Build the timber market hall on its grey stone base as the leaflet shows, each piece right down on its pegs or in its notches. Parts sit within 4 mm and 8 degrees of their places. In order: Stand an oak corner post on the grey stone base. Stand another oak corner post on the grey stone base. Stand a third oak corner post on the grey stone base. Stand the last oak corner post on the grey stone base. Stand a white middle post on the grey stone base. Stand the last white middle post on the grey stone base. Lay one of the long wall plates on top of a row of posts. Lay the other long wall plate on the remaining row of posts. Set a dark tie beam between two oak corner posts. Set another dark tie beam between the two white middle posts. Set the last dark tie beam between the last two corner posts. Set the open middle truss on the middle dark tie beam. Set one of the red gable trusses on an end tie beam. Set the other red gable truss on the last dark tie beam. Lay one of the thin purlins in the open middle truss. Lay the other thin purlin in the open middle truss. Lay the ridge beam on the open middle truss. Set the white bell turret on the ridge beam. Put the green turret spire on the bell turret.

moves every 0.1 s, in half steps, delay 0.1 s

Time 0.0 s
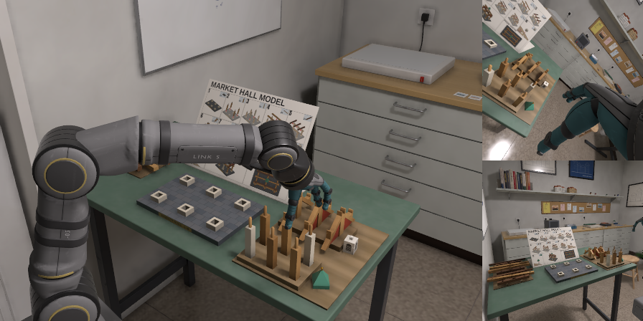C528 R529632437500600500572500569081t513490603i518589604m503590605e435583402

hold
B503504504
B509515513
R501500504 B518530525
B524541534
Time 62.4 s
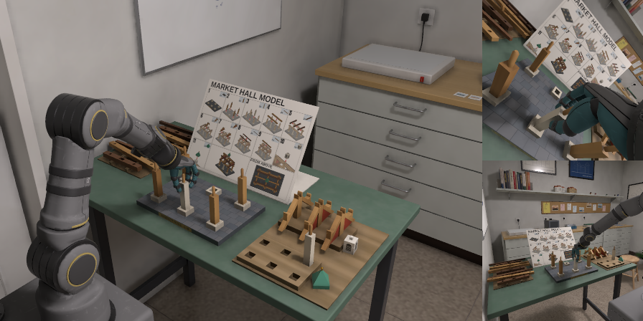C528 R460673532500600504568497574024t512520605i518556606m504557605e426586445

Rm499501500
Ri499500500
Rt500501500
R502496499
R500486498
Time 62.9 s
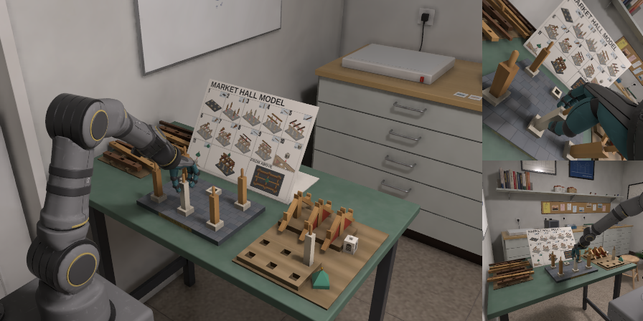C528 R460673532500600504568497574027t513519605i518559605m503559605e426586445

R500472498
R500450500
R502430499
R512422493
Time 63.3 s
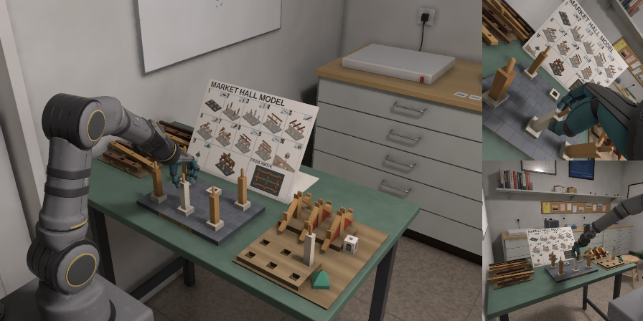C528 R460669532500600504568497573027t513520605i517559605m503559605e425585443

R525426484
R550446465
R577466447498498501500
R601484429
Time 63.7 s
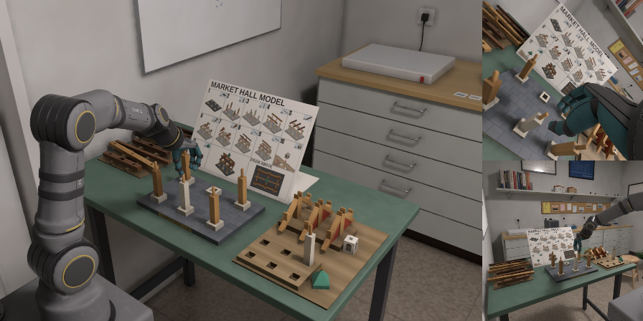C528 R464658529500600504568497574027t513520605i517559605m503559605e423584438

R616494418498496501500
R623500414498496500500
R628502411
R628502411498496500500
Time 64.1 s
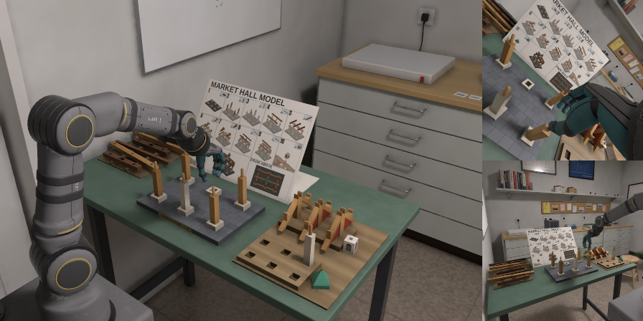C528 R482657517499600503566498575027t513520605i517559605m503559605e423583435

R628502409498496500500
R627502408496496499500
R626502410e559512488
R626502410498496500500e566516486
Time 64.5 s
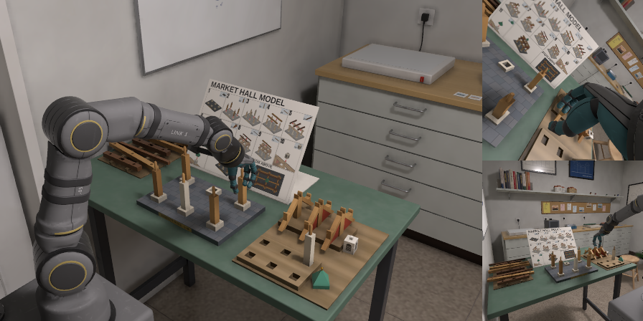C528 R501657502499600501565499576027t513520605i517559605m503559605e429584434

R627502408498496500500e572522483
R627502408
R624502410499496498500
R616506416
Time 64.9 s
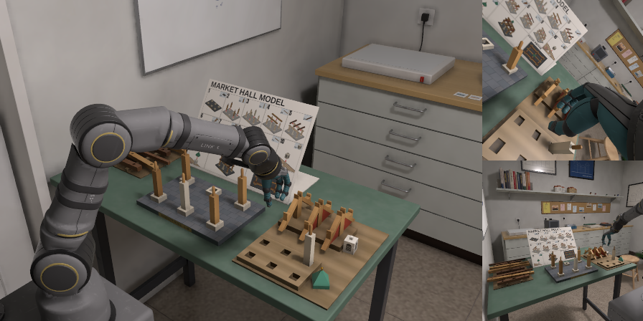C528 R521657488499600501564500577027t513520605i517559605m503559605e440587432

R604510425499498498500
R578516446
R553520462
R530518481
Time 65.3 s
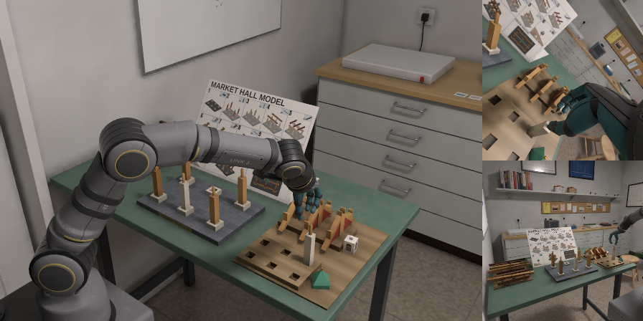C528 R537659477500600500563500578027t513520605i517559605m503559605e451592429

hold
hold
hold
hold
hold
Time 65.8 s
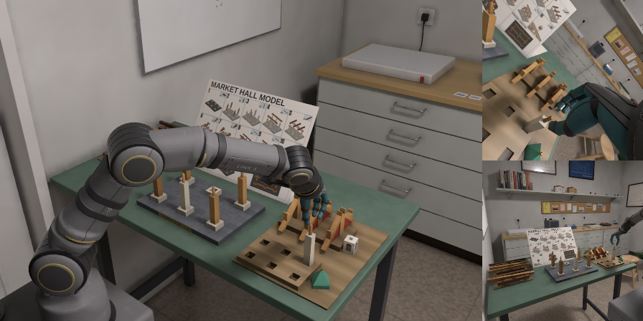C528 R539661476500600500563500578027t513520605i517559605m503559605e454594428

hold
hold
R498498501
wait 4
R502514500
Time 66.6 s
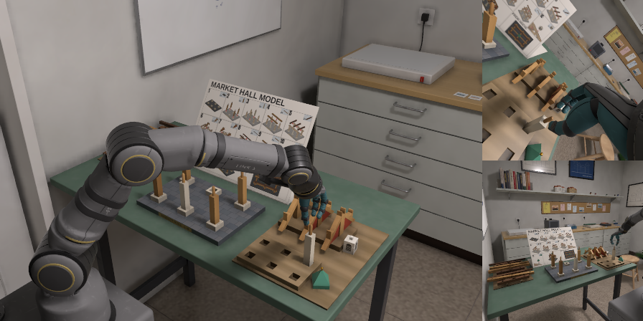C528 R539661476500600500563500578027t513520605i517559605m503559605e453594428

R502532500
R500554500
R500566500500498502500
R498568500
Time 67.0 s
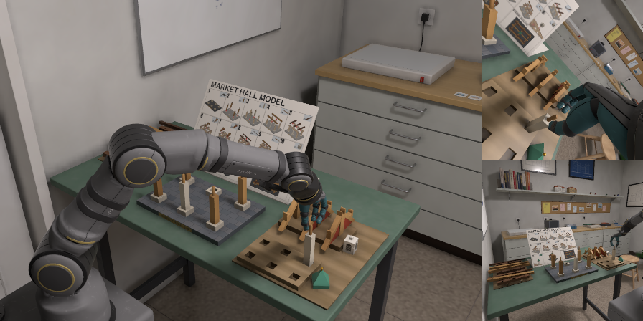C528 R539665476500600500563500578027t513520605i517559605m503559605e454595428

R500558500
R500542500500500500500
R500528500
hold
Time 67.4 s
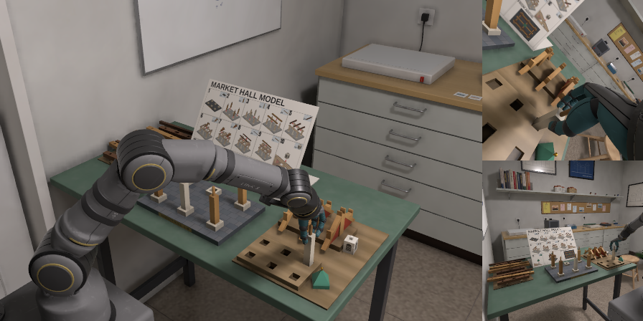C528 R539675476499600500562501578027t513520605i517559605m503559605e457597428

hold
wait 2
R500502500t500504500i500497500m500498500
Rt500506500i500495500m500495500
Rt500506500i500495500
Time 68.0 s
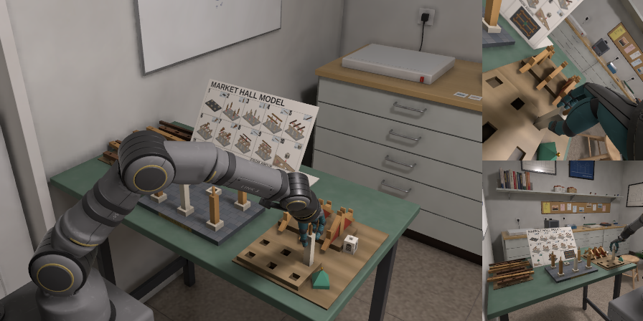C528 R539676476500600500562500578026t513520605i517559605m503559605e458598428

Rt500505500i500495500m500495500
Rt500505500i500495500m500495500
Rt500501500i500498500m500495500
Rt500504498i500498499m500500499
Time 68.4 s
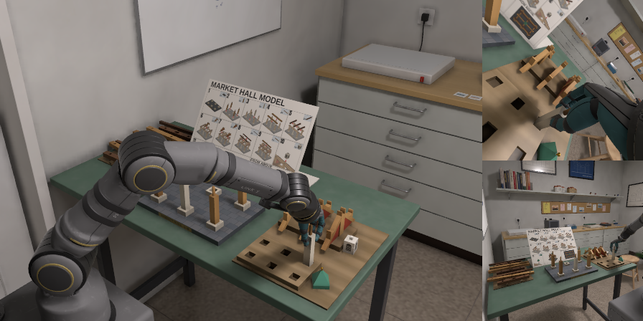C528 R539676476500600500562500578015t513525605i517553606m503553605e458598428

R502498500t501509497i500496498m500500499
R502488500t501514496i500493498m500499499
R500472500t501512497m501497499
R500452502
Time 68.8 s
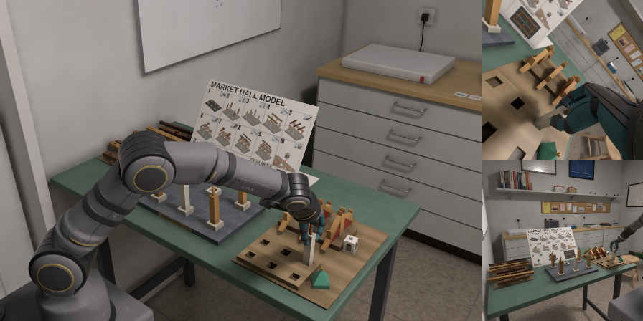C528 R539676476500600500562500578014t513527604i518553605m503554605e458598428

R496432507t501510497m500496498
R484412521
R469396540
R451396564
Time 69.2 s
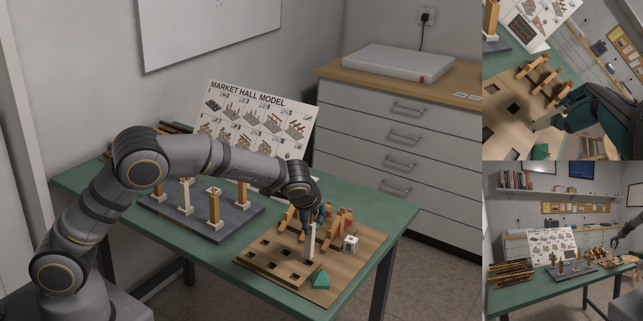C528 R538667476500600500562500578014t513527604i518553606m503554605e455595429

R438404583
R425422601
R416438611
R411452616
